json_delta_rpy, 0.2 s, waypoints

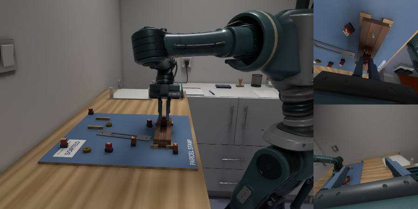R 400 -2 318, 49 87 -7, 87 -49 -4, 110. L 239 398 70, -37 25 -90, -56 -83 0, 15. Base. Camera -451 830 363, 83 -48 -29, -50 -87 1

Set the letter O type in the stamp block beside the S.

{"right": {"position": {"x": -0.1, "y": 0.0, "z": 0.0}}, "left": {"position": {"x": 0.0, "y": 0.0, "z": -4.0}, "grip": 0.10}, "base": {"forward": 0.0, "left": -0.1, "turn_left": 0.0}}
